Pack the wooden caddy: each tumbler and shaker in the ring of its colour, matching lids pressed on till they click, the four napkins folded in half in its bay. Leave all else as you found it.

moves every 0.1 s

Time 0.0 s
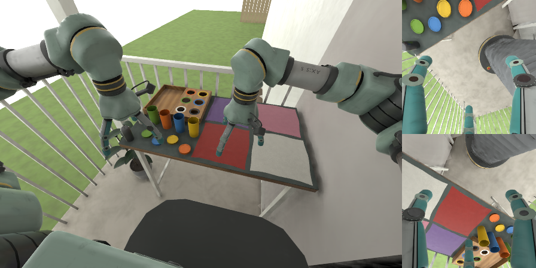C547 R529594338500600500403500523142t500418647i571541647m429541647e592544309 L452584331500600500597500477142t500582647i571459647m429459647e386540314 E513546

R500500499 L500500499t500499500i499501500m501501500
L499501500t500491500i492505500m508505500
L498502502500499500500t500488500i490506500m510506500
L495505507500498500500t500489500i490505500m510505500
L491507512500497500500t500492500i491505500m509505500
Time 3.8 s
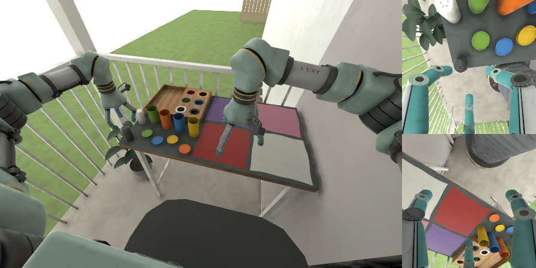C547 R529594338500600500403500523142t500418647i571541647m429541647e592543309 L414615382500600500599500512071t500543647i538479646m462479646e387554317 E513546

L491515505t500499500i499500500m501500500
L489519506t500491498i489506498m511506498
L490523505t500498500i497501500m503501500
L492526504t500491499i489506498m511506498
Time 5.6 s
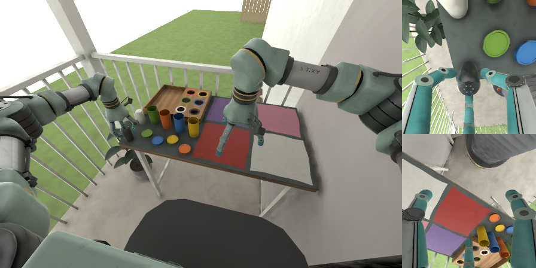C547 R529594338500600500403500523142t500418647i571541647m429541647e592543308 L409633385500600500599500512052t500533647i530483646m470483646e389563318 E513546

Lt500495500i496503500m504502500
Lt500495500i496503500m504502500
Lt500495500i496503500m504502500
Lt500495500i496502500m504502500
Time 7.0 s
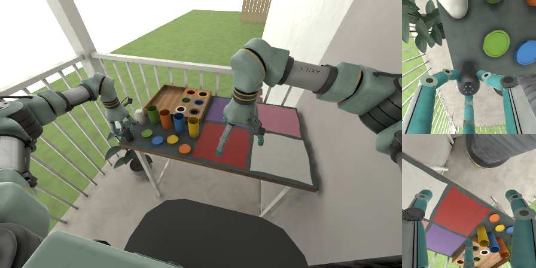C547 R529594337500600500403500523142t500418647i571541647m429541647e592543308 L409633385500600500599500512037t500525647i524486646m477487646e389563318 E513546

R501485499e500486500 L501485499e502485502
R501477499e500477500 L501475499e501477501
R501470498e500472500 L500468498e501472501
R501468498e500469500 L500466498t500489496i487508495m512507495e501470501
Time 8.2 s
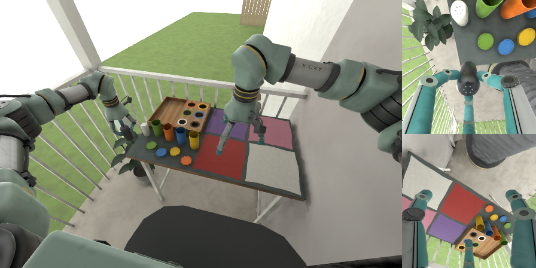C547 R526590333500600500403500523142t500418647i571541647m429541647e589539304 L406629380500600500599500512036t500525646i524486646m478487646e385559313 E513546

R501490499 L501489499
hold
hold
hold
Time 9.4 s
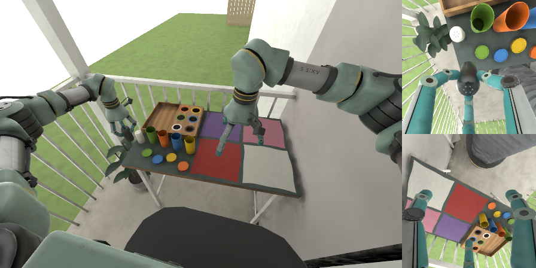C547 R527593335500600500403500525142t500418647i571541647m429541647e590542306 L408632384500600500599500510036t500525646i524486646m478486646e387561315 E513546

B514540444
B516544436
B517548429
B519551425
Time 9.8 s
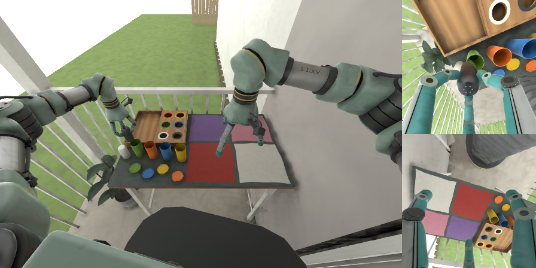C547 R524593333500600500403500523142t500418647i571541647m429541647e587542304 L404632380500600500599500512036t500525646i524486646m478486646e384561314 E513546

B520553422
B520554422
B520553423
Lt500487495i484511492m514510493 B519551425
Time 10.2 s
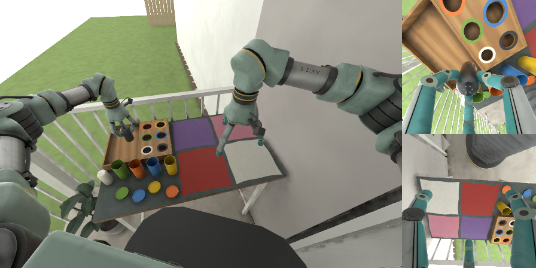C547 R529594329500600500403500523142t500418647i571541647m429541647e593543300 L410633376500600500599500512036t500525646i524486646m478486646e390562309 E513546

B518548429
B516544436
B514539444
B511533453
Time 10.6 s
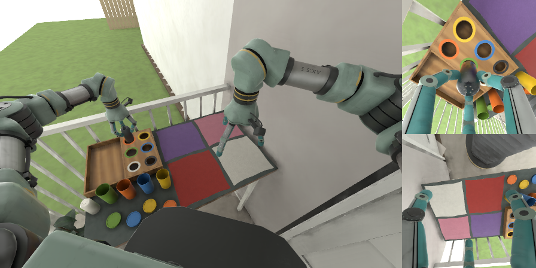C547 R530594332500600500403500525142t500418647i571541647m429541647e593543302 L411633382500600500600500510036t500525646i523486646m477487646e390562312 E513546

B508526462
B506518473
B503510485
hold
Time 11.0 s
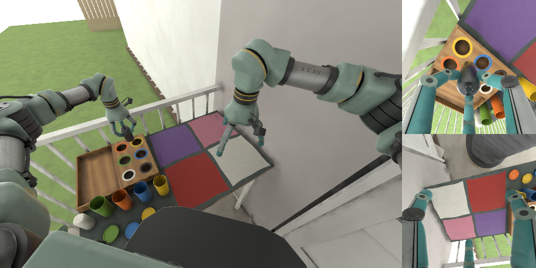C547 R527597331500600500403500523142t500418647i571541647m429541647e591546302 L408636379500600500599500512036t500525646i523486646m477487646e387565312 E513546

hold
hold
hold
hold
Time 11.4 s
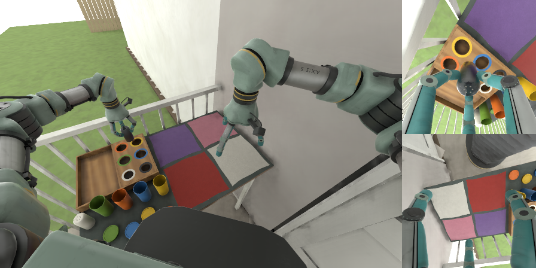C547 R526597332500600500403500523142t500418647i571541647m429541647e590546303 L407636379500600500599500512036t500525646i523486646m477487646e386565313 E513546

hold
hold
hold
E507502
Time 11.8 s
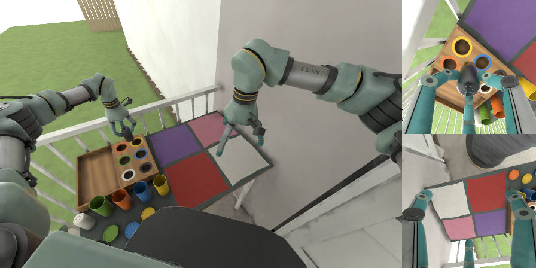C547 R527597332500600500403500523142t500418647i571541647m429541647e590546303 L407636379500600500599500512036t500525646i523486646m477487646e386565312 E513546

E529507
E560514
E586520
E595522
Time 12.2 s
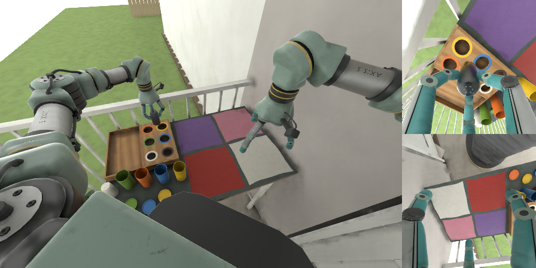C549 R548591325500600500409500541142t500418647i571541647m429541647e605540284 L440630394500600500600500493036t500525646i523486646m477487646e407559332 E528550

Li485511493m515509493 E582518
E552512
hold
hold
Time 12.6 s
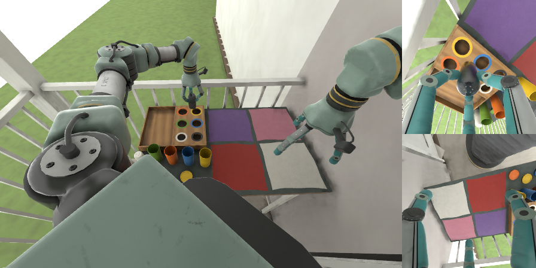C554 R572591308500600500424500565142t500418647i571541647m429541647e615540254 L487630405500600500594500465036t500525646i524487646m478487646e438559355 E541553

hold
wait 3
L500499497500501500500
L500500495500503500500
L501500492500506500500
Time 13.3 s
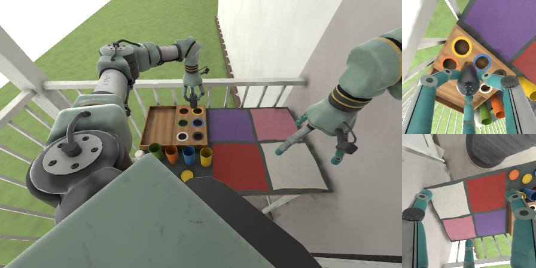C554 R572591308500600500425500566142t500418647i571541647m429541647e615540252 L488630405500600500593500463036t500525646i524487646m478487646e439559356 E541553

L502501488500510500500
L502502484500513500500
L502502481500516500500
L503503479500518500500
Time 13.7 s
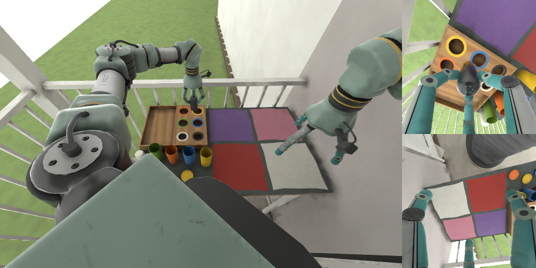C554 R572591308500600500425500566142t500418647i571541647m429541647e615540252 L489631401500600500587500451036t500525646i524487646m478487646e436559355 E541553

L504503477500520500500
L504503476500520500500
L503503476500520500500
L503503477500520500500
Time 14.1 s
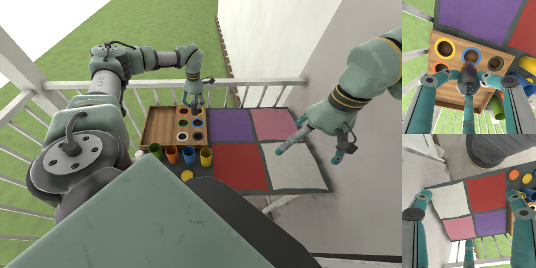C554 R572591308500600500425500566142t500418647i571541647m429541647e615540252 L490632394500600500575500434036t500525646i524487646m478487646e433559354 E541553

L503503477500520500500
L503503477500520500500
L503503477500520500500
L504503477500520500500m514510493
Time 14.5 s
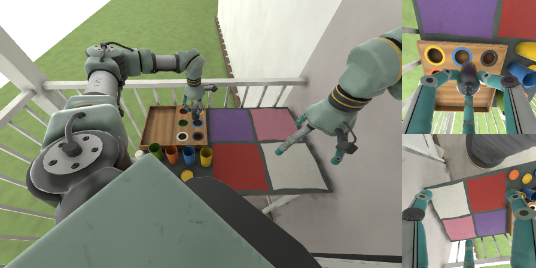C554 R572591308500600500425500566142t500418647i571541647m429541647e615540253 L491634386500600500554500416036t500525646i524487646m478487646e431559353 E541553

L504503476499521500500
L504503477499521500500
L503503478500520500500
L503504481500520500500
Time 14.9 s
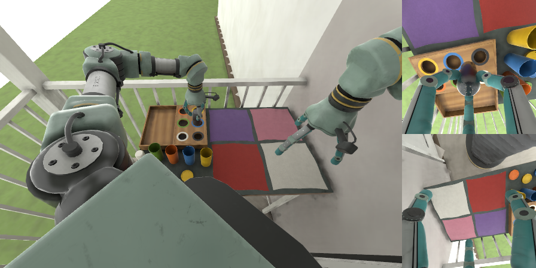C554 R572591308500600500425500566142t500418647i571541647m429541647e615540253 L493635379500600500534500406036t500525646i524487646m478487646e429559353 E541553

L502504484500520500500
L502505486500520500500
L502507486500518500500
L502515485500513500500
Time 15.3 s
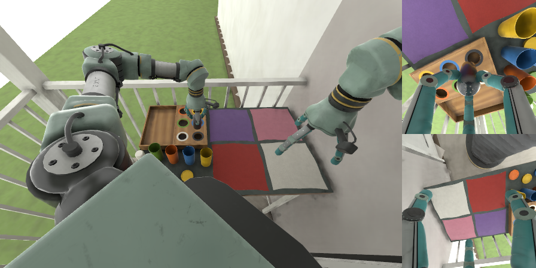C554 R572591308500600500425500566142t500418647i571541647m429541647e615540253 L494636374500600500511500401036t500525646i524487646m477487646e429559353 E541553

L502522483
L502525486
L501523491
L501518496
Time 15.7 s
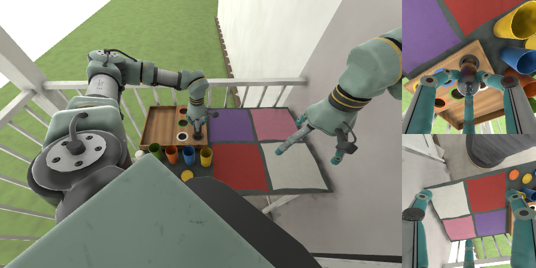C554 R572591308500600500425500566142t500418647i571541647m429541647e615540253 L494645369500600500502500400036t500525646i524487646m478487646e430563353 E541553

L500512498
hold
hold
hold
